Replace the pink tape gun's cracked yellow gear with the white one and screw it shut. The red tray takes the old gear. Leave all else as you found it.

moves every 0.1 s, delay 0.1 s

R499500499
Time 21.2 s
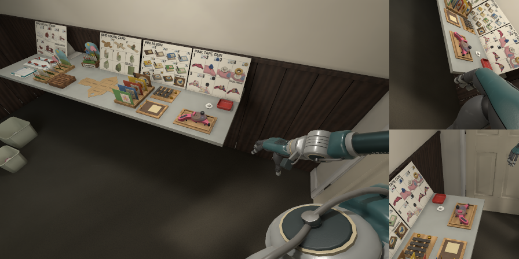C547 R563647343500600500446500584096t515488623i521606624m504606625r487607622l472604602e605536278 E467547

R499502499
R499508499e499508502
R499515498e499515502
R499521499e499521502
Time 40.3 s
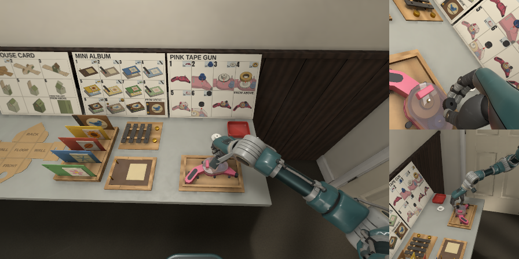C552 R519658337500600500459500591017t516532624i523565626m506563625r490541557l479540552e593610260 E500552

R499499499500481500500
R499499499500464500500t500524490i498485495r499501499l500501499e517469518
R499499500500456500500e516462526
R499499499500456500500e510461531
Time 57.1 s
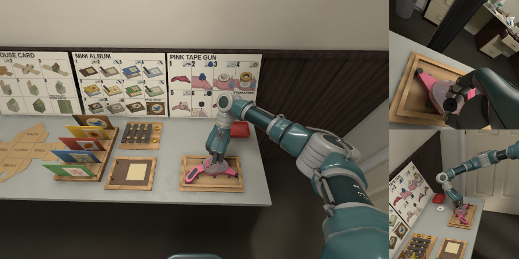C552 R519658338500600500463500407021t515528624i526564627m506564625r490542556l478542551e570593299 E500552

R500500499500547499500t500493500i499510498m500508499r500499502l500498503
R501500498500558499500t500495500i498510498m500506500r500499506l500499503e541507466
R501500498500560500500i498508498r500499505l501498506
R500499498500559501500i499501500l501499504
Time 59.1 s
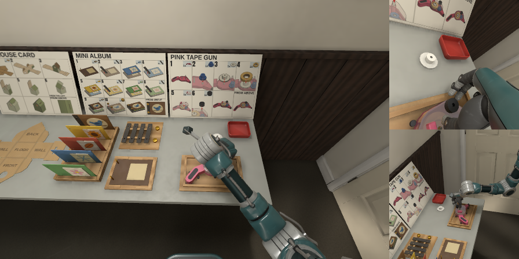C552 R519658337499600500572501569035t515522624i524572626m506572625r490540566l479539560e553633258 E500552

hold
Rt500501500i500497500m500499500
R499499499t500504500i500494500m500495500
Ri500494500e504498502
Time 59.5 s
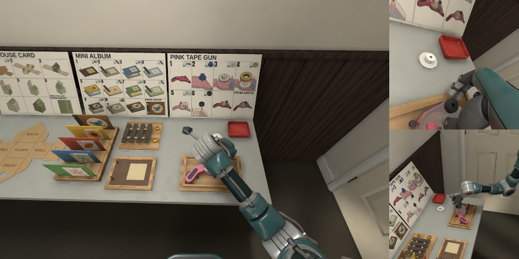C552 R519658338500600500572500569033t515522624i524570626m506571625r490540566l479539560e553633258 E500552

R500499499t500504500i500494499m500495500
R500500499500499500500t500503500i500494499m500495500
Rt500503500i500494500m500495500
Rt500503500i500501500m500495500
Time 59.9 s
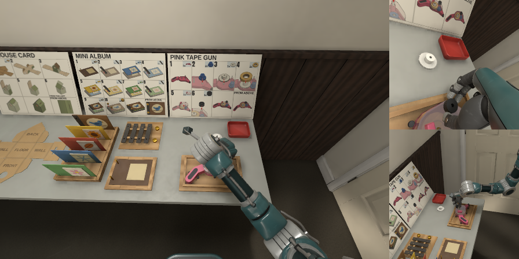C552 R519658338500600500572500570022t515527624i524563625m506564625r490540566l479539560e554633259 E500552

R499500498500499500500t500499500m500498500
Rt500507498i499496498m500497498r500500499l500500499
Rt501516496i498490498m500493497r500500497l500500497
R499500499500498500500t500512497i499492498m500494497l501500497
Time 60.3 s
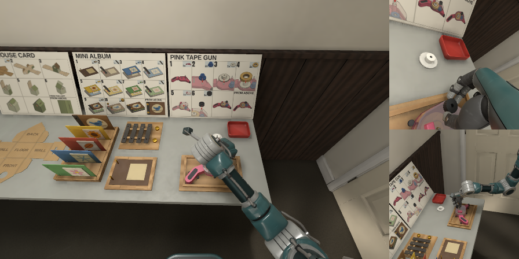C552 R519658337500600500571500570020t516528624i524563625m506563625r490540566l479539559e554633258 E500552

R499499499500479500500t501512497r500500497
R500499499500456500500t501514496i499492497m500492497r500500497l501501497
R501500499500443500500t501517495i498491497e565477491
R501500499500440501500t501520494i498489497m500491496r500500497
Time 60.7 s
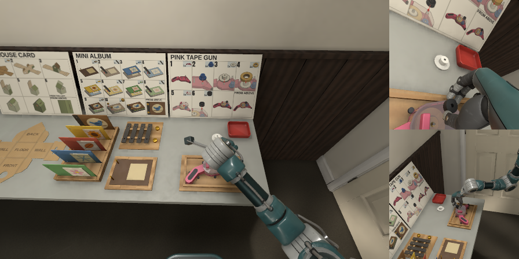C552 R520658337501600500536500593018t516529624i524562625m506562625r490540562l479540555e564631256 E500552

R500499499500439501500t501522492i498488496m499490496r500500497l500500498
R500499499501440501500t500523492i498487496l500500498
R501500499501445501500r500501497l500500498
R501499499500450501500l500501498
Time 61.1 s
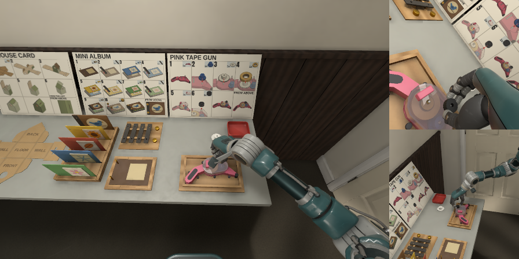C552 R519658337501600500450501587017t517530624i524562625m505561625r490540559l479540553e588616257 E500552

R501499500500453501500e517467526
R500500500500454502500e510467531
R501500500500454501500r499501499l500501499
R501500501500451500500
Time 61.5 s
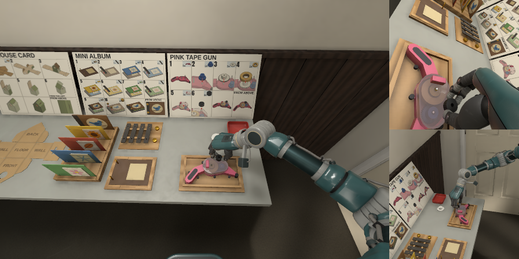C552 R520658337500600500406500535017t517530624i524562625m505561625r490541557l479541551e596602268 E500552

R500500500500446501500
R500500501500442501500t499521492r500502499e468495540
R499500501500440500500
R499500501500439500500
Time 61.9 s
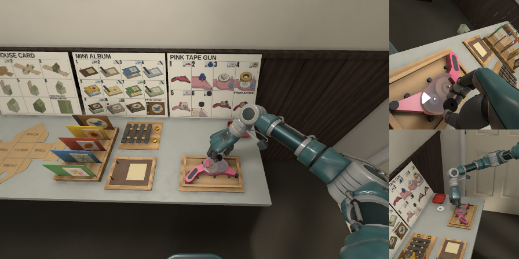C552 R520659337500600501410500457016t517531623i524563625m505561625r490543556l478542551e587599282 E500552

R498500500500439500500
R499499500500453499500
R499499500500476499500t498520493i497486495
hold
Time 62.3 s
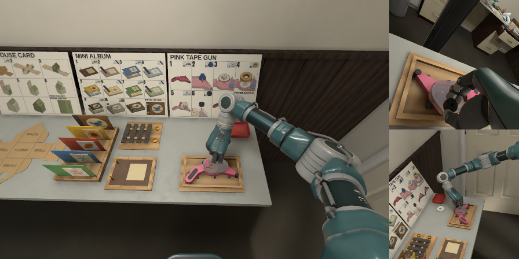C552 R520658337499600500463500407016t517531623i524563625m505561625r490543556l478542550e571596296 E500552

hold
R499500500t498517495i498487496m501492497
Rt499509497i499494498m501496498
Rt501500500i501500500m500499500
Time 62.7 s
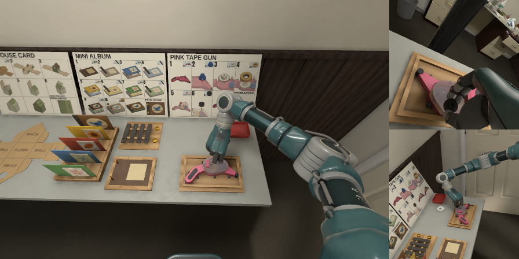C552 R520658337500600500465500406017t515530624i524562625m505562625r490543556l478542550e570596297 E500552

R499500500500501500500t501499500i500501500m499501500
Rt500499500i500501500m499501500
Rt500498500i499502500m500502500
R499500499501501500500t500497500i499502500m500502500
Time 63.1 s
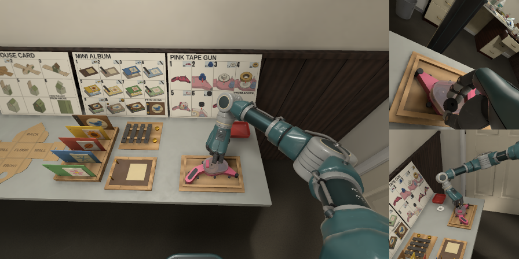C552 R520658338499600500465499406021t516528624i524565626m505564625r490543556l478542550e570596297 E500552

R499500499501514499500t499494500i499507499m501508499r500498504l500499503
R500500499500537499500i499507500m501507500e525504483
R501500498500554500500t499497501i500505500m501505500r500498507l501498506
R501499498500560500500i500501500r500500504l500499503
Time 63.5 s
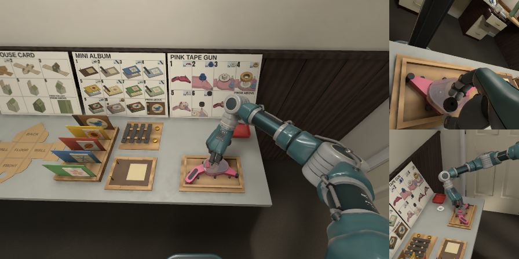C552 R520658337501600500434501425033t515523624i523572625m506571625r490541559l478541553e575596294 E500552

R500499498500560500500r500500504
R499499498500559500500r500500502l500500502e537501461
R499499498501557501500r500500502
R498499498501553501500r500500502e520509463
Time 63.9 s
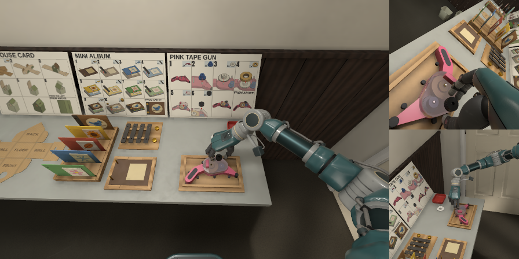C552 R520658337501600499400501503034t515523625i523572625m506572625r490541564l478540557e591599278 E500552

R497498498501551501500t500499500l501500502e502529459
R497499498500551500500r500499501e486544457
R498500498500552499500r500499501e477544462
R499500499501555499500
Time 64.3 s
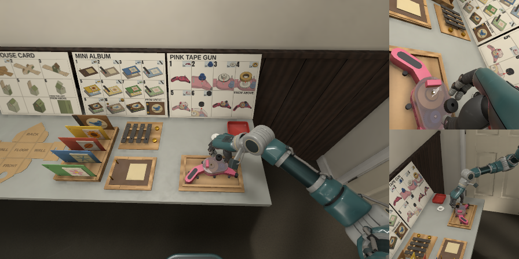C552 R519658337500600499430501571035t515522625i523572625m506572625r490541566l479539559e593609262 E500552

R499499500501559499500
R498499500500561499500
R498499501500561498500
R498499500500561498500
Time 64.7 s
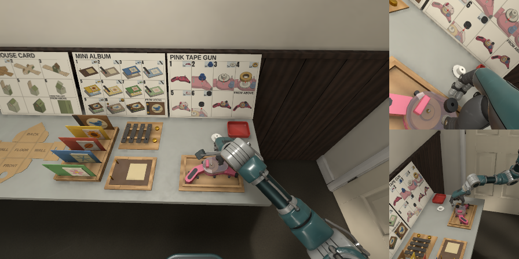C552 R519658337499600499508501600035t515522625i523572625m506572625r490540566l479540559e576626253 E500552

R499500499500560498500e433518513
R498500499500543498500e457507515
R498499499500519498500
R500499499500505499500
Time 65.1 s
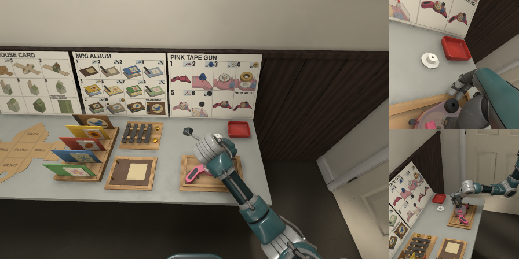C552 R520658338499600500571500570035t515522625i523572625m506572625r490540566l479540559e552634256 E500552

hold
Rt500502500m500499500
Rt500506500i500496500m500496500
hold
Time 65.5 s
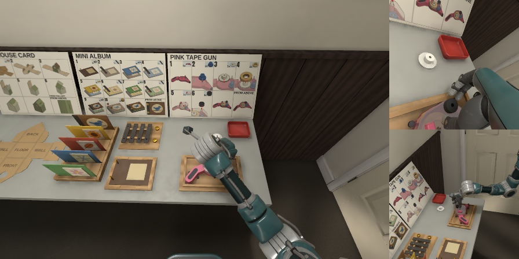C552 R519658338500600500572500569034t515523625i523572625m506571625r490540566l479540559e551634257 E500552

R499499499500499499500t500505500i500496500m500495500
Rt500505500i500496500m500495500
R499499499500499500500t500505500i501496500
Rt500505500i500495500m500495500
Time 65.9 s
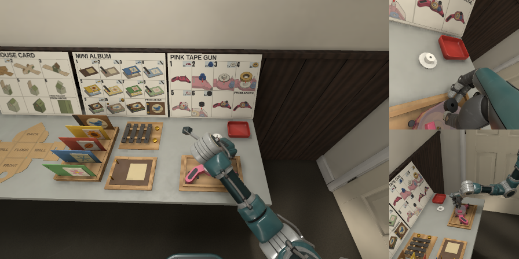C552 R519658337500600500572500570022t515529625i523566625m506566625r490540566l479540559e551634257 E500552

Rt500499500i500495500m501500500
R499500499500499500500t500499499i500497500
Rt501510497i500497499m500496498r500500499
R499500499500498500500t502520494i499494498m499491497r500500497l500500498
R499500499500482500500t501519495m499492497
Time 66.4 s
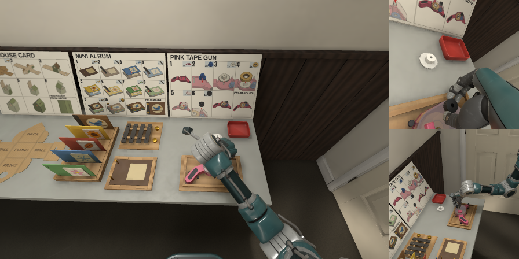C552 R519658337500600500571500571020t515529624i524563626m507565625r490540566l479540559e551634257 E500552

R500500499500459500500t501519494i499493497m500491496r500500497l501500497e548490491
R501500499500444500500t501520493i499492497r500500497
R501500499500440501500t502522492i498491497m500490496r500500497l501501498
R500499499500439501500t502525491i498490497m500489496r500500497l500500498
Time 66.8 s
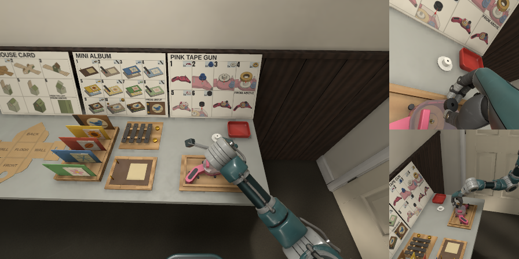C552 R519658338501600499527500596017t516531624i524563625m506564625r490540562l479540556e567630254 E500552

R500499499500440501500t502526490i498488496m499488495r500500497l500500498
R501500499501444502500l500500498
R501500500501448502500r500501497l500501498
R500499500500451501500l500501498e521462530
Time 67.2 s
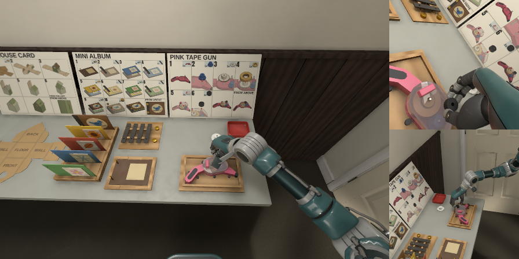C552 R519658337501600500444501583016t516532624i524563625m505564625r490540559l479540554e589615258 E500552

R500499500500452501500e513463536
R501500501500452501500
R501500501500449501500t501525491r499501499l500501499
R499500500500443500500
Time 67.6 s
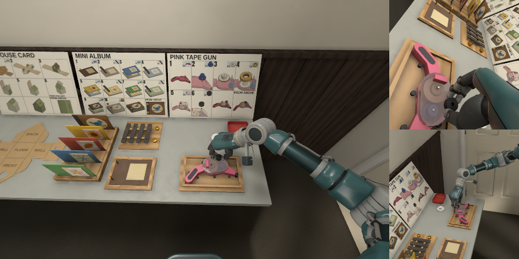C552 R520658337501600500403501525016t516533624i525564625m505564625r490541557l479541552e594601271 E500552

R499500500500440500500
R499500500500439501500t501524491i497487496m501488495r500502499
R498500500500439500500e458489542
R498500499500440499500
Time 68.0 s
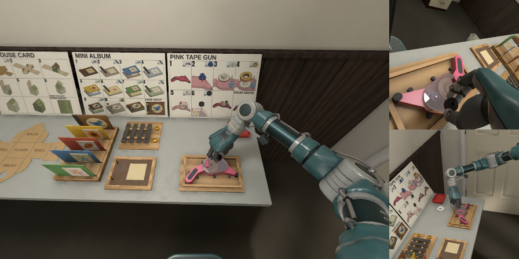C552 R520658337499600501417500443016t516533624i524564625m505564625r490542556l478542551e581600286 E500552

R499499499499457499500
R499499499499480499500
hold
hold
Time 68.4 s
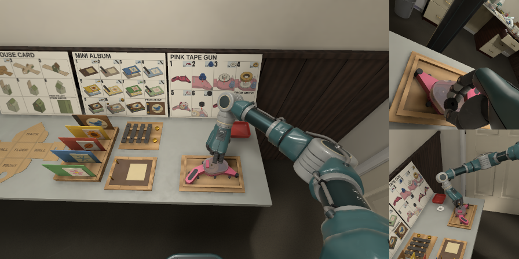C552 R520658337500600500465500406016t515533624i524564625m506564625r490543556l478542551e570596296 E500552

hold
R499500499
Rt501515495i499492497m500492497
Rt500503500i500499500m500499500
R499500499500501500500t500499500i500501500m500501500
Rt500499500i499502500m500502500
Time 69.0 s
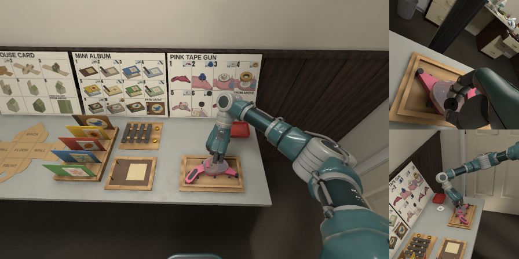C552 R520658338500600500465500406017t515532624i525564625m506565625r490543556l478542551e570596297 E500552

Rt500498500i499502500m500502500
R499500499500501500500t500498500i500502500m500502500
R499500499500510500500t500491500i500507500m500507500r500498502l500499502
R500500498500532500500t500492500i500507500r500499504l500499503
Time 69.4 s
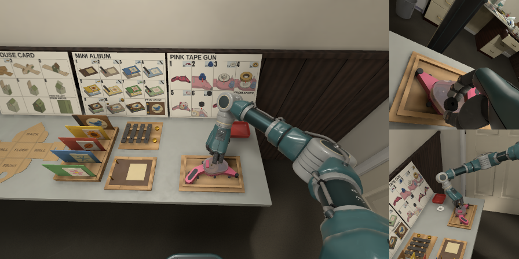C552 R520658338500600500464500407022t515530625i524567625m506567626r490543556l478542551e570596297 E500552

R501500498500551500500i500504500m500503500r500498507l501498506e535508472
R501499498500560500500t500498500i499500500r500499506l500499504
R500498499500561500500i500498500r500500504l500500503
R499498499500559500500i500499500r500500502l500500502
